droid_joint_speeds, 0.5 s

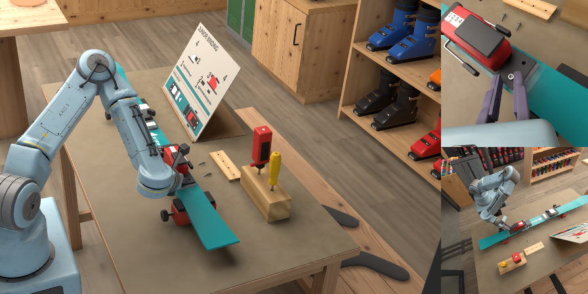R joints 131 -65 117 137 -9 -115 -102, 521 119 95, 59 58 -56, 70 -71 1, 18. Torso joints 568. Base. Camera 38 -1106 1069, 37 75 -55, 91 -41 5

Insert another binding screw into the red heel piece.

[-0.14, 0.19, -0.31, 0.00, -0.30, 0.08, 0.15, 0.75, 0.000, 0.000, 0.000, 0.000]
